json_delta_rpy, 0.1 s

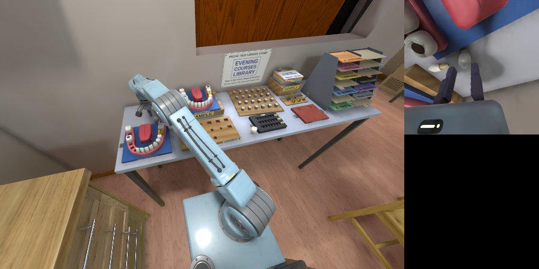R 674 310 979, 0 0 -100, 26 97 0, 29. Base. Head -14 51. Camera 14 166 1534, 61 -16 -78, -25 -97 0

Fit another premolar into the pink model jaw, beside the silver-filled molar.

{"arm": {"position": {"x": -0.9, "y": 0.2, "z": 1.3}, "rotation": {"roll": 0.0, "pitch": 0.0, "yaw": 3.1}}}
